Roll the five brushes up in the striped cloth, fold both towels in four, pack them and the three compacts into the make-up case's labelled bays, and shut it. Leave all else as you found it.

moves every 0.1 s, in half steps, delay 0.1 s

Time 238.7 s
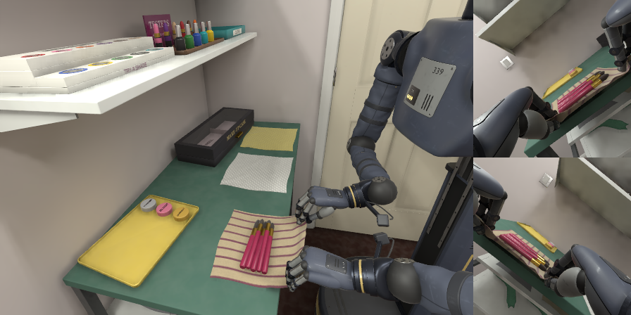C530 R538630384441581505420441509000t515541625i522551626m504548626r487547622l472549610e608613458 L525631343445581522575559470000t515459625i523450625m504452626r488453622l473451609e601560268

R493488504499502496500 L493490499
R487482504497502494500 L489486500500498494500
R484478504496502493500 L484482501501496490500
R483476506494502489500 L482480502500496486500
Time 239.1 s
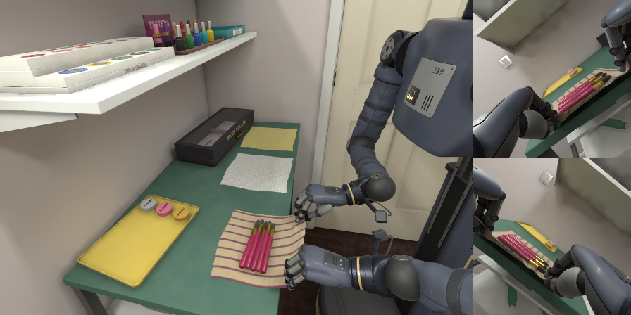C530 R537628384444583505418444510000t515541625i522551626m504548626r487547622l472549610e607613457 L524630343448582522577557471000t515459625i523450626m504452626r488453622l473451609e601559268

R480476506493504487500 L483482503500498486500
R479478507493504487500 L482484502500498486500
R479480507494502486500 L482486502499498484500
R476482507496500484500 L480486503497500483500
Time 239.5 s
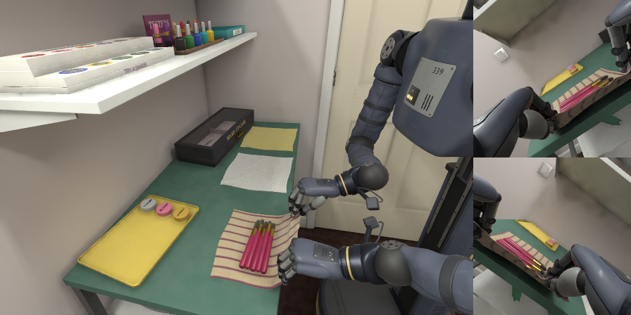C530 R533623385453588501413453515000t515542625i522551626m504548626r487547622l472549610e605612455 L520626344457588521584547473000t515458625i524450626m504452626r488453622l473451609e598556268

R476484507494500483500 L480488503498500482500
R476486507491502480500 L477488503498500479500
R475486509490502479500e476494490 L476488504498500476500
R470486510490500479500 L475488506498498476500
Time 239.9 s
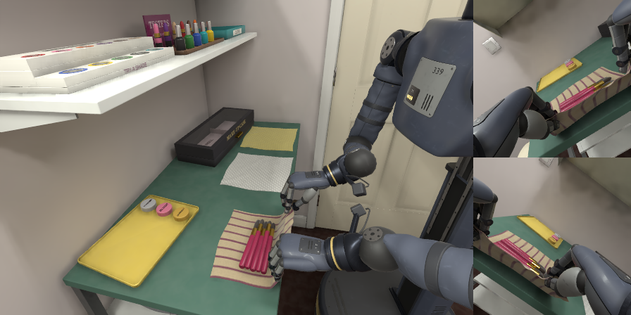C530 R529620386463593497408464516000t515542625i522551626m504548626r487547622l472549610e602611453 L517624345469593520589536472000t515458625i524450626m504452626r488453622l473451609e594554268

R469490511491500477500 L475492506497498475500
R470494510491500475500e463486495 L476494504496500473500t503479491
R472496509491500475500e449480506 L476496504496502473500
R470498510491500475500i498486494e445476513 L475498506496502473500
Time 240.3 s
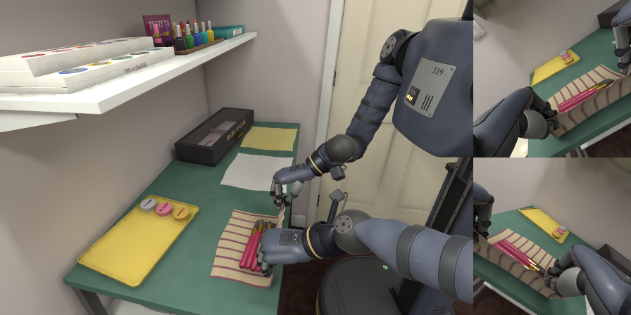C530 R523618388480597490403482519000t515542625i522551626m504548626r487547622l472549610e596609451 L512622346486597518594518472000t514458624i524450626m504452626r488453622l473451609e586551270

R469502511491500475500e449476512 L475502506494502472500
R469506511491498472500e456478504 L476504504494502472500
R469508511493498470500e456476504 L476504504494502472500
R470508510494498472500e453472510 L476504504494504472500
